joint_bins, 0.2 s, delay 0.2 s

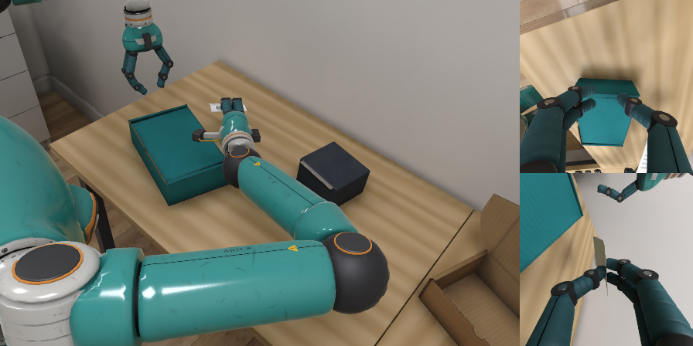R joints 101 56 -89 116 -14 -23 103, 535 81 172, 49 84 -23, 12 20 97, 0, tips 0 -7 145, 12 5 146, -12 5 147. L joints 75 85 -43 106 -78 90 33, 468 309 131, -2 -18 -98, 99 -13 1, 30, tips 0 24 145, 12 -23 147, -12 -23 147. Torso joints 418. Base. Camera 68 -528 768, 48 51 -71, 78 -62 8

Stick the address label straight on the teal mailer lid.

121 124 133 128 122 149 123 0 128 128 128 128 128 128 128 128 128 128 128 128 128 128 128 128 59 128 128 128 128 128 128 128 128 128 128 128 128 128
